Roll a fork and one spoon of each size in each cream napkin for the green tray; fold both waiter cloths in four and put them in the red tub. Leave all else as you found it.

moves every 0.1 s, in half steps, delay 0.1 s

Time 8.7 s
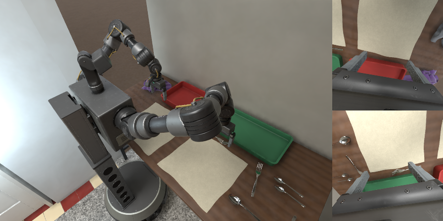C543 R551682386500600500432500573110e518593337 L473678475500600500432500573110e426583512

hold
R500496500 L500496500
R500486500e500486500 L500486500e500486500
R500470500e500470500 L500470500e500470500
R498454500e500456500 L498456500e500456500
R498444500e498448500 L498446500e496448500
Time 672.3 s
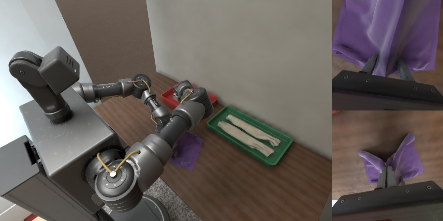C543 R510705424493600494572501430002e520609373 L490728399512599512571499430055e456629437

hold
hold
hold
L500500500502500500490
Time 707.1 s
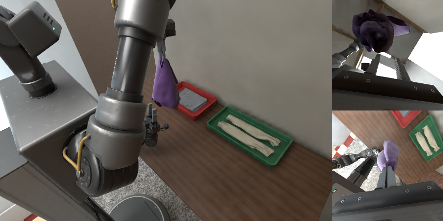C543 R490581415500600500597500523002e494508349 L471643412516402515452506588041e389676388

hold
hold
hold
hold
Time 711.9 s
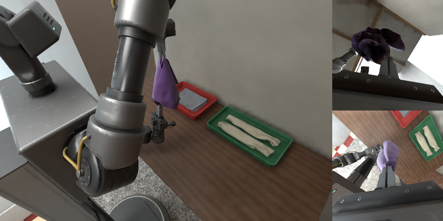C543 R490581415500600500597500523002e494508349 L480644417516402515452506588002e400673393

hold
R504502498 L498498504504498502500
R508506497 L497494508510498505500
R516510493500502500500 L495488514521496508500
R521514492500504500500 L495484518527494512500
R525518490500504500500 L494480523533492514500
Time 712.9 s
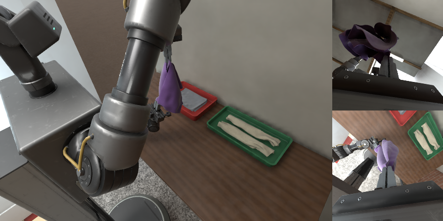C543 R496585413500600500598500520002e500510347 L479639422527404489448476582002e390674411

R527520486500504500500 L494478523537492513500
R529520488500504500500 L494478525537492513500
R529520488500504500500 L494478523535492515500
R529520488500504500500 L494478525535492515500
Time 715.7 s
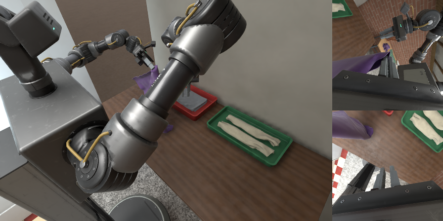C543 R512625407500600500600500496021e524532349 L476607439551527418466419452002e376600486

R536482467500522500518 L504484500534506499500
R545476461500526500500 L502484500534508497500
R549474456500528500504 L502484498534508497500
R551474454500530500500 L502484498534508497500
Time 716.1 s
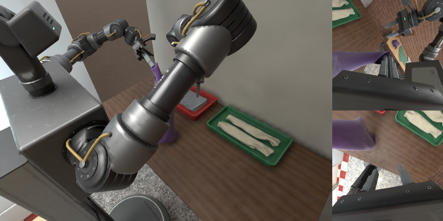C543 R518622402500600500599500484053e528530343 L477604440548543424464431438002e380589487

R549474454500530500503 L500484500534508497500
R547474456500530500500 L500484502532508498500
R545474461500528500500 L500486502530506498500
R536480469498522500500 L502488500522504498500
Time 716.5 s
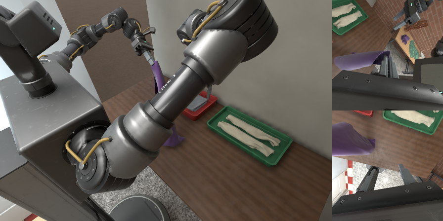C543 R527618393500600501594501466060e533529333 L477601440545558432459446426002e384580487

R524486478498514500500 L500492500516504499500
R511492489
R504496498500504498500 L498498502504502500500
hold
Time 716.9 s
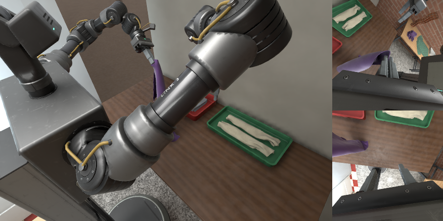C543 R532615389499600500590501456060e534528328 L477600440544565438457455422002e386575487

hold
hold
R500500498
hold
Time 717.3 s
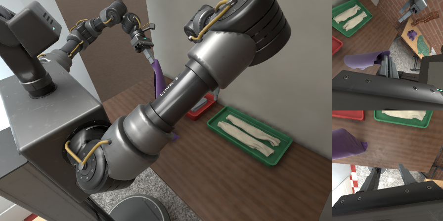C543 R532614389500600500589500455060e534528328 L477600440544565438456456422002e387574487

R500500498 L502498498
hold
hold
hold
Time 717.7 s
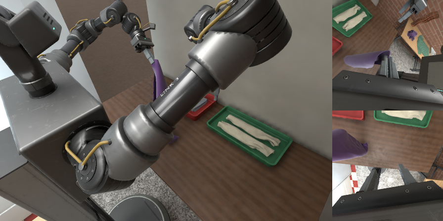C543 R532615388500600500589500455060e534528328 L477599440544565438456456422002e387574487

hold
hold
hold
hold
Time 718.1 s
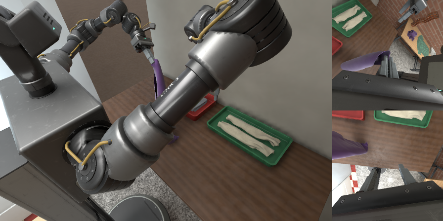C543 R532615388500600500589500455060e534528328 L477599440544565438456456422002e387574487

hold
hold
hold
hold
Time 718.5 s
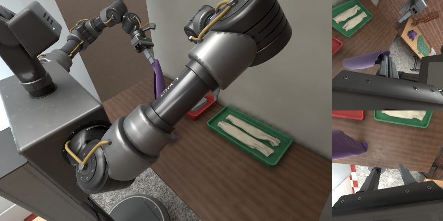C543 R532615388500600500589500455060e534528328 L477599440544565438456456422002e387574487

hold
hold
hold
hold
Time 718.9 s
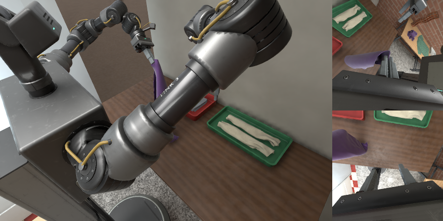C543 R532615388500600500589500455060e534528328 L477599440544565438456456422002e387574487

hold
hold
hold
hold
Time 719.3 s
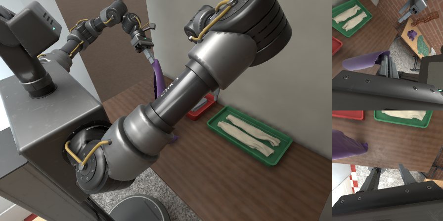C543 R532615388500600500589500455060e534528328 L477599440544565438456456422002e387574487

hold
hold
hold
hold
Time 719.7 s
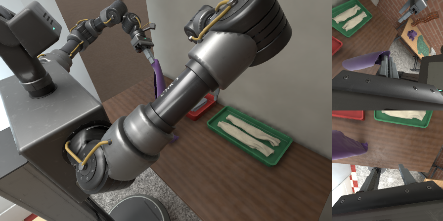C543 R532615388500600500589500455060e534528328 L477599440544565438456456422002e387574487

hold
hold
hold
hold
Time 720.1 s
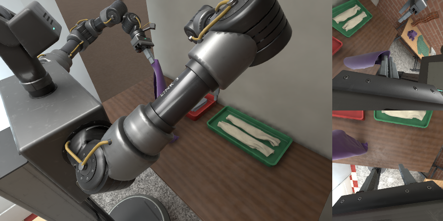C543 R532615388500600500589500455060e534528328 L477599440544565438456456422002e387574487

hold
hold
hold
hold
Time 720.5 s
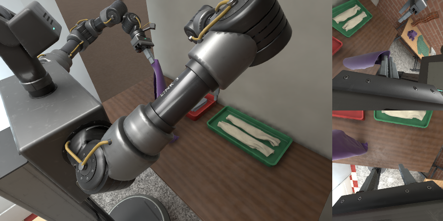C543 R532615388500600500589500455060e534528328 L477599440544565438456456422002e387574487

hold
hold
hold
hold
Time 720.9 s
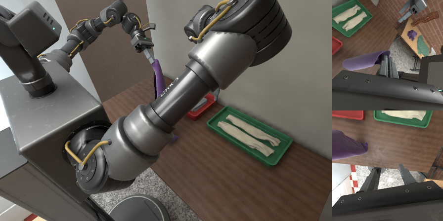C543 R532615388500600500589500455060e534528328 L477599440544565438456456422002e387574487

hold
hold
hold
hold
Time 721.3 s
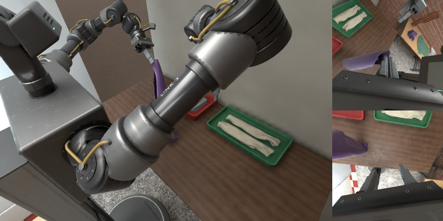C543 R532615388500600500589500455060e534528328 L477599440544565438456456422002e387574487

hold
hold
hold
hold
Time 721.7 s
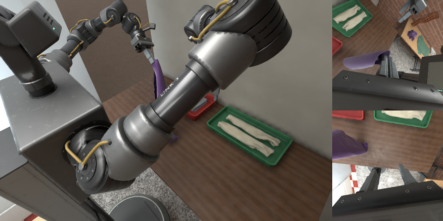C543 R532615388500600500589500455060e534528328 L477599440544565438456456422002e387574487

hold
hold
hold
hold
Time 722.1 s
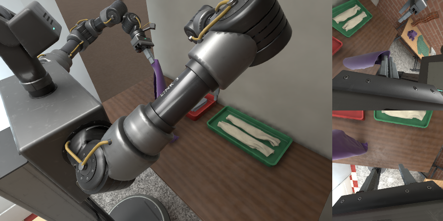C543 R532615388500600500589500455060e534528328 L477599440544565438456456422002e387574487

hold
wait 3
R498506500504496500500 L500498500504500500500
R496514502508492499500 L500494500510502501500
R494526504516486497500e516510477 L500488498518504501500
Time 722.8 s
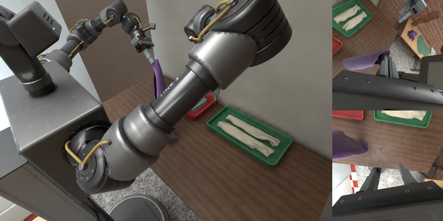C543 R532615389500600501589500455060e535528327 L477599440544566439456456422002e387574487

R492536507522480494500 L500482498524504502500e515448491
R490542507528476494500 L500480498530506502500e513430487
R489546509530474494500 L500478498532506502500e511416481
R489546511530474494500 L500478498534506501500e512414477
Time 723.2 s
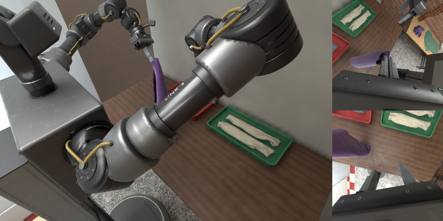C543 R531621390502599513594502466060e538531323 L477597440542574447455467417002e389566485

R489548511529474492500 L500478500532506504500e512414473
R489546511530474494500 L500478500532506504500e514418471
R489546511530474494500 L500478500532506504500e512420467
R487546513530474496500 L500478500532508502500e511424465
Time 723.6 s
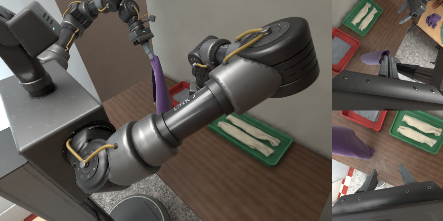C543 R529630392503595532599502483060e545539317 L477593440538584462451483414002e392550481

R485548513530476496500 L500480498532508502500e513430463
R483548515532476500500 L500482498530508502500e513434463
R481548517532476504500 L498482500530508504500e513436459
R481548519533476506500 L498484500528510504500e513440459
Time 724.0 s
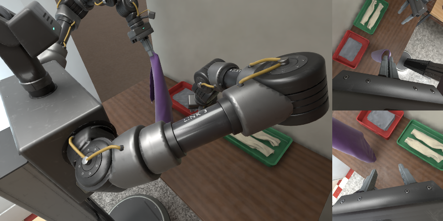C543 R526639395499587550600501500060e551551310 L477589439536591478447501415002e394537474

R481548519533476506500 L500484500528510504500e513442457
R481548519533476506500 L500486500528510504500e511442455
R480548522533478508500 L500486500528510504500e511446453
R480548522533476508500 L500484498528510502500e510446451
